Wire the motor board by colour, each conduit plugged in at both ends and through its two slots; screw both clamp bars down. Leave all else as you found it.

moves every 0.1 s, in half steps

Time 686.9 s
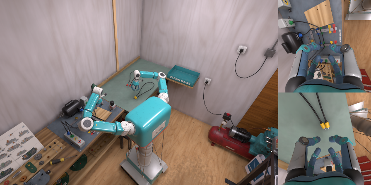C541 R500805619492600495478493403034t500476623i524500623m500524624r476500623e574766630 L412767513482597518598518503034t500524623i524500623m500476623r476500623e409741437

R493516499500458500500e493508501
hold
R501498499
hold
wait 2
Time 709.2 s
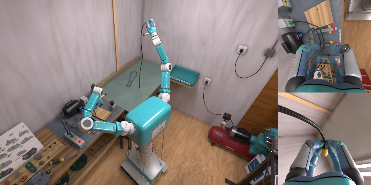C541 R528619651462436566569432474014t500490622i509500623m500518623r482500624e580718607 L412767513482597518598518503034t500524623i524500623m500476623r476500623e409741436

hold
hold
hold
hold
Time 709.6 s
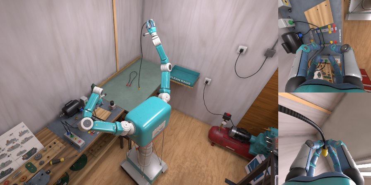C541 R528619650462436566569432474014t500490622i509500623m500518623r482500624e580718607 L412767513482597518598518503034t500524623i524500623m500476623r476500623e409741436

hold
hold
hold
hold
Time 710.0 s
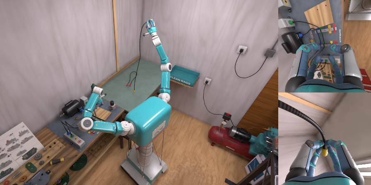C541 R528619650462435566569432474014t500490622i509500623m500518623r482500624e580718607 L412768513482597518598518503034t500524623i524500623m500476623r476500623e409741436

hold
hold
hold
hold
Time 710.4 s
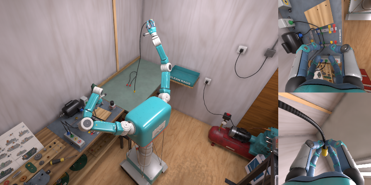C541 R528619650462435566569432474014t500490622i509500623m500518623r482500624e580718607 L412767513482597518598518503034t500524623i524500623m500476623r476500623e409741436

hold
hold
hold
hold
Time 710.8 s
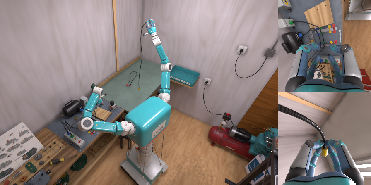C541 R528619650462436566569432474014t500490622i509500623m500518623r482500624e580718607 L412768513482597518598518503034t500524623i524500623m500476623r476500623e409741436

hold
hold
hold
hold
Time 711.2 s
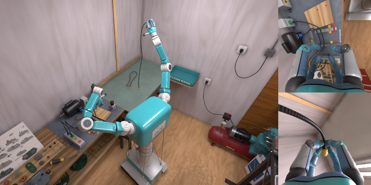C541 R528619650462435566569432474014t500490622i509500623m500518623r482500624e580718607 L412768513482597518598518503034t500524623i524500623m500476623r476500623e409741436

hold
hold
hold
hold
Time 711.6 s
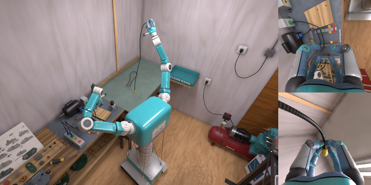C541 R528619651462436566569432474014t500490622i509500623m500518623r482500624e580718607 L412768513482597518598518503034t500524623i524500623m500476623r476500623e409741436

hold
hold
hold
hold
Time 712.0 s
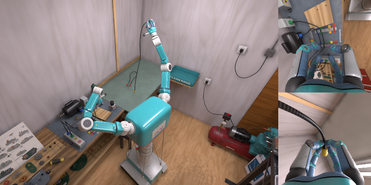C541 R528619650462435566569432474014t500490622i509500623m500518623r482500624e580718607 L412767513482597518598518503034t500524623i524500623m500476623r476500623e409741436

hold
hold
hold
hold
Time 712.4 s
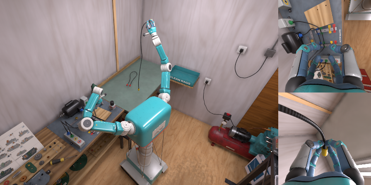C541 R528619650462435566569432474014t500490622i509500623m500518623r482500624e580718607 L412767513482597518598518503034t500524623i524500623m500476623r476500623e409741436

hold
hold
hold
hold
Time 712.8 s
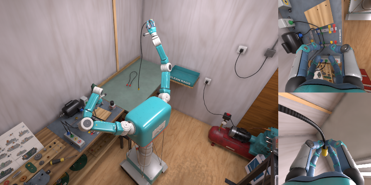C541 R528619650462436566569432474014t500490622i509500623m500518623r482500624e580718607 L412768513482597518598518503034t500524623i524500623m500476623r476500623e409741436

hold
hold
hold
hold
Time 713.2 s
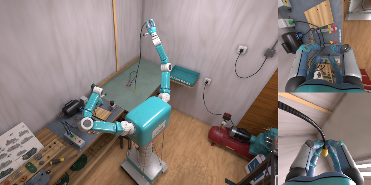C541 R528619650462435566569432474014t500490622i509500623m500518623r482500624e580718607 L412768513482597518598518503034t500524623i524500623m500476623r476500623e409741436

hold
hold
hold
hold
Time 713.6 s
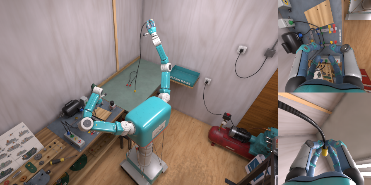C541 R528619650462435566569432474014t500490622i509500623m500518623r482500624e580718607 L412768513482597518598518503034t500524623i524500623m500476623r476500623e409741436

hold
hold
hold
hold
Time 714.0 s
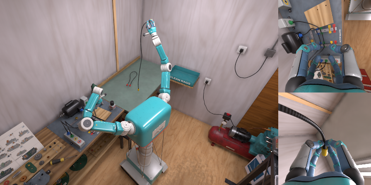C541 R528619651462436566569432474014t500490622i509500623m500518623r482500624e580718607 L412767513482597518598518503034t500524623i524500623m500476623r476500623e409741436

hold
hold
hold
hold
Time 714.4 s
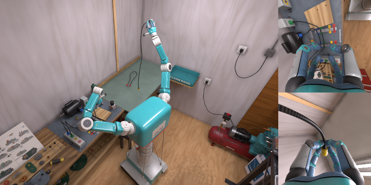C541 R528619650462435566569432474014t500490622i509500623m500518623r482500624e580718607 L412767513482597518598518503034t500524623i524500623m500476623r476500623e409741436

R485498479497488497500 L524518527509500489500t500504500i504500500m500496500r496500500
R467500457494478494500 L549540556517500478500
R458502449494474491500 L557550564521500473500
R460502450494472491500 L556548566521500473500
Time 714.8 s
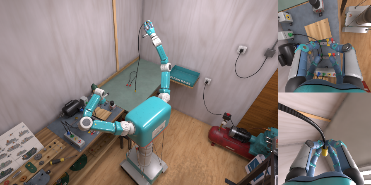C541 R520620642448440561568428487014t500490622i509500623m500518623r482500624e579717606 L422776525497596530600502504041t500528623i527500623m500473623r473500623e407744440

R461500451494472491500 L557546564521500473500
R461502451494474491500e494490489 L559548566521502473500e487524530
R460502450494474491500 L557548564520502472500
R461500452493474493500 L556548563520500472500
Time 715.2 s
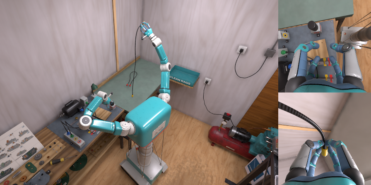C541 R510622631433447552564424505014t500490622i509500623m500518623r482500624e577715604 L435787540517588543598480502042t500528623i527500623m500472623r472500623e404749448

R459500453492474491500 L556548566521500473500
R458502451493472490500 L556548566521502473500
R461502451494472491500 L557548564520502472500
R461502454494474491500 L557548564520500472500e492550549
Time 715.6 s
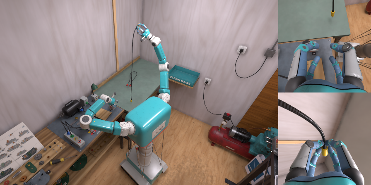C541 R500623621420454539556420521014t500490622i509500623m500518623r482500624e572713602 L448798555534576556592460497042t500528623i527500623m500472623r472500623e401760457

R459502453494474491500 L557548564520500472500e495552549
R461500452493474493500 L557548564521500473500
R459502453493474493500 L557548564521500473500
R464502457494476491500 L552544559519502476500
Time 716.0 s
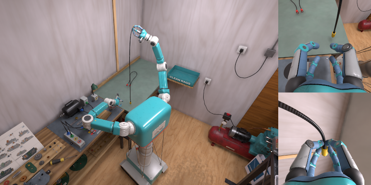C541 R491624610411461524545418536014t500490622i509500623m500517623r482500624e566711599 L461809570549558566582443489042t500528623i528500623m500472623r472500623e401773469

R479498473497484494500 L532526536511500483500
R494496489 L513508513
R503496494
hold
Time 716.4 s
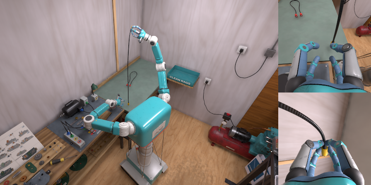C541 R489624608409463520542418538014t500490622i509500622m500517623r482500624e564711598 L464812573551553568579440488042t500528623i528500623m500472623r472500623e402779474

hold
hold
hold
hold
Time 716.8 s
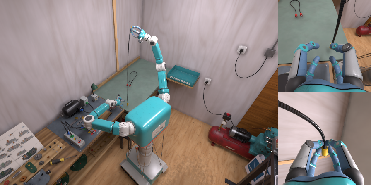C541 R489624608409463520542418538014t500490622i509500622m500517623r482500624e564711598 L463812573551553568579440488042t500528623i528500623m500472623r472500623e402779473

hold
hold
hold
hold
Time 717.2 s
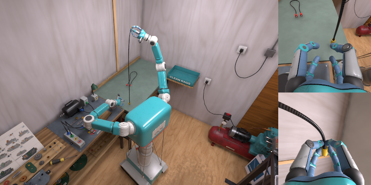C541 R489624608409463520542418538014t500490622i509500622m500517623r482500624e564711598 L463812573551553568579440488042t500528623i528500623m500472623r472500623e402779473

R503496497
hold
hold
hold
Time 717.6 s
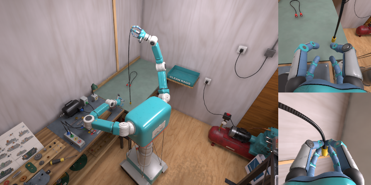C541 R489624608409463520542418538014t500490622i509500622m500517623r482500624e564711598 L463812573551553568579440488042t500528623i528500623m500472623r472500623e402779473

hold
hold
hold
hold
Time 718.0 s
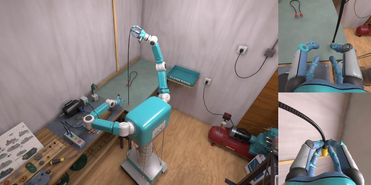C541 R489624608409463520542418538014t500490622i509500622m500517623r482500624e564711598 L463812573551553568579440488042t500528623i528500623m500472623r472500623e402779473

hold
hold
hold
hold
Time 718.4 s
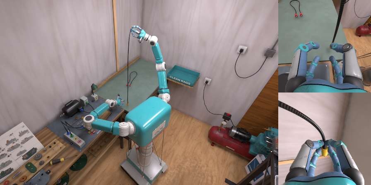C541 R489624608409463520542418538014t500490622i509500622m500517623r482500624e564711598 L463812573551553568579440488042t500528623i528500623m500472623r472500623e402779473

hold
hold
hold
R504502501
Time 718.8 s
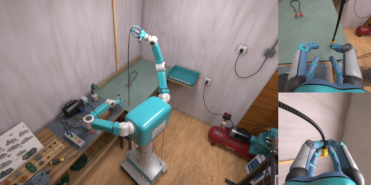C541 R489624608409463520542418538014t500490622i509500622m500517623r482500624e564711598 L463812573551553568579440488042t500528623i528500623m500472623r472500623e402779473

R507506504
R508508506
R508508506
R511508511
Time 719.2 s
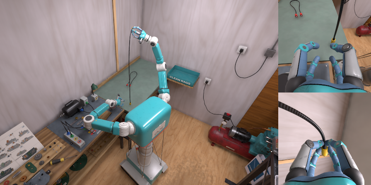C541 R490627610409463520542418538014t500490622i509500622m500517623r482500624e566713601 L463812573551553568579440488042t500528623i528500623m500472623r472500623e402779473

R515510516e520512514
R521512524e524514516
R525512529
R527512530
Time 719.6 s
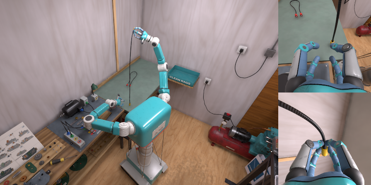C541 R495630616409463520542418538014t500490622i509500622m500517623r482500624e570716604 L463811573551553568579440488042t500528623i528500623m500472623r472500623e401779473

R528512531
R528514531
R525512529
R517506517
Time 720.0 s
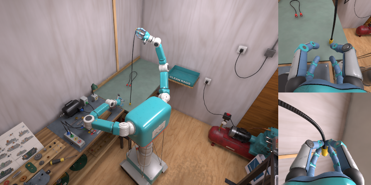C541 R499633622409463520542418538014t500490622i509500622m500517623r482500624e574720609 L463811573551553568579440488042t500528623i528500623m500472623r472500623e401779473

R508500506
hold
hold
hold
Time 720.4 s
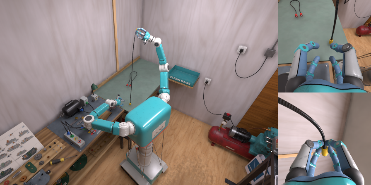C541 R500634623409463520542418538014t500490622i509500622m500517623r482500624e575720609 L463811573551553568579440488042t500528623i528500623m500472623r472500623e401779473

hold
hold
hold
hold
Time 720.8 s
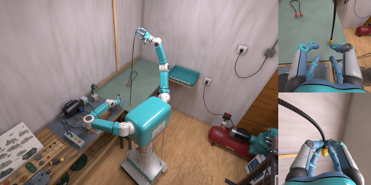C541 R500634623409463520542418538014t500490622i509500622m500517623r482500624e575720609 L463812573551553568579440488042t500528623i528500623m500472623r472500623e401779473

hold
hold
hold
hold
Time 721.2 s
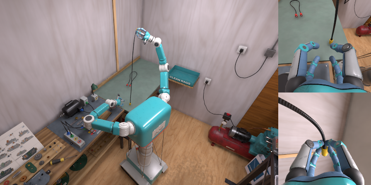C541 R500634623409463520542418538014t500490622i509500622m500517623r482500624e575720609 L463812573551553568579440488042t500528623i528500623m500472623r472500623e401779473

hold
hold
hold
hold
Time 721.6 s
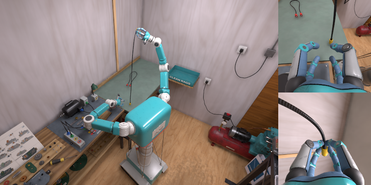C541 R500634623409463520542418538014t500490622i509500622m500517623r482500624e575720609 L463812573551553568579440488042t500528623i528500623m500472623r472500623e401779473

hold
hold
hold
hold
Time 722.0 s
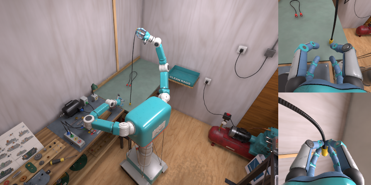C541 R500634623409463520542418538014t500490622i509500622m500517623r482500624e575720609 L463812573551553568579440488042t500528623i528500623m500472623r472500623e401779473

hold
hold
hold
L504500499503500500500
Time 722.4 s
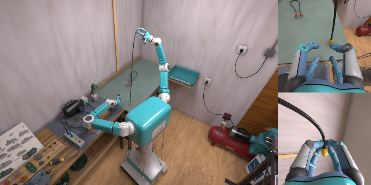C541 R500634623409463520542418538014t500490622i509500622m500517623r482500624e575720609 L463812573551553568579440488042t500528623i528500623m500472623r472500623e401779473

L521516504511496497500
L545532509521492493500
L558538511526492489500e521620507
L558536513526490489500
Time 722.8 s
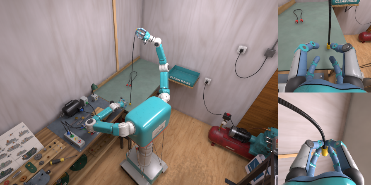C541 R500634623409463520542418538014t500490622i509500622m500517623r482500624e575720609 L472818575551541576576438483042t500528623i528500623m500472623r472500623e404793475

L546532519523490492500
L539526520520492495500
L532522522513494499500
L524518524506496500500
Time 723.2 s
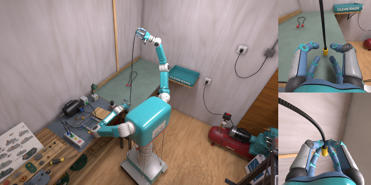C541 R500634623409463520542418538014t500490622i509500622m500517623r482500624e575720609 L481824580548528583575437479042t500528623i528500623m500472623r472500623e414817476

L520512526
L518512527501500499500
L517510526
L514508523
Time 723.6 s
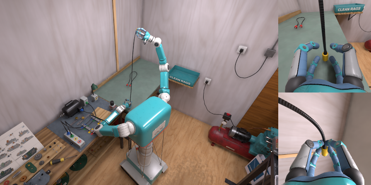C541 R500634623409463520542418538014t500490622i509500622m500517623r482500624e575720609 L485828586547527584574437478042t500528623i528500623m500472623r472500623e419821482

L511504517
L506502509
hold
L501498499
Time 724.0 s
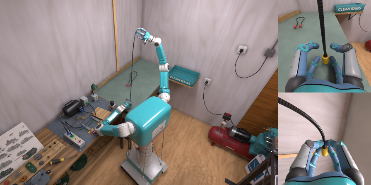C541 R500634623409463520542418538014t500490622i509500622m500517623r482500624e575720609 L486829588547527584574437478042t500528623i528500623m500472623r472500623e420822484

hold
hold
L503498500497500503500t500499500i499500500m500501500r501500500
L506498500493498504500t500495500i495500500m500505500r504500500
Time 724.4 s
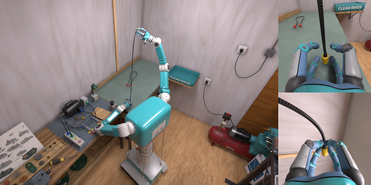C541 R500634623409463520542418538014t500490622i509500622m500517623r482500624e575720609 L486829588547528584575437479042t500528623i527500623m500472623r472500623e420822484

Lt500488500i488500500m500513500r512500500
Lt500488500i488500500m500513500r512500500
Lt500487500i487500500m500513500r512500500
Lt500497499i497500498m500505498r504500498
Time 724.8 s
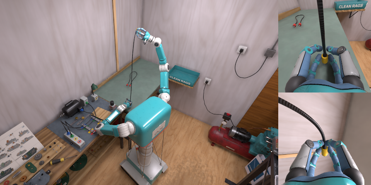C541 R500634623409463520542418538014t500490622i509500622m500517623r482500624e575720609 L486829588546530583576437481020t500514624i515500624m500481625r480500625e420821485

Lt500494495i489500493m500515491r514500492
Lt500485489i475500483m500531480r530500481
Lt500476485i468500477m500539472r539500474
Lt500480488i472500481m500537474
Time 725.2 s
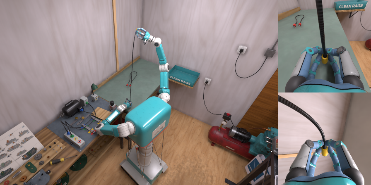C541 R500634623409463520542418538014t500490622i509500622m500517623r482500624e575720609 L486829588546530583576437481013t500510620i509500620m500483623r481500623e420821485

Lm500537474r537500475
Lt500480487
Li472500479m500537473
hold
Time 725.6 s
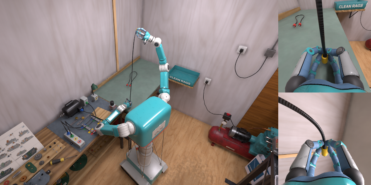C541 R500634623409463520542418538014t500490622i509500622m500517623r482500624e575720609 L486829588546530583576437481013t500510621i509500620m500483624r482500624e420821485

hold
hold
hold
hold
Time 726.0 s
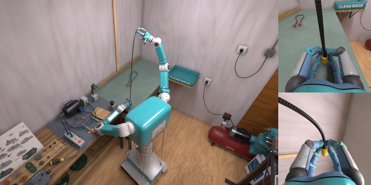C541 R500634623409463520542418538014t500490622i509500622m500517623r482500624e575720609 L486829588546530583576437481013t500510621i509500620m500483624r482500624e420821485

hold
hold
hold
hold
R508494503496500496500 L494478491497500500500
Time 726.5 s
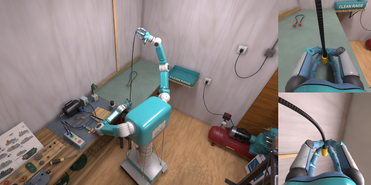C541 R500634623409463520542418539014t500490622i509500622m500517623r482500624e575720609 L486829588546531583576437481013t500510621i509500621m500483624r482500624e420821485

R515494507492500491500 L487456484496502501500e472460500
R524510504489498486500 L479442476494502503500e460444494
R531530503486498480500 L472438469494502503500e458438485
R540542509480498474500 L462432461494502503500e452428474
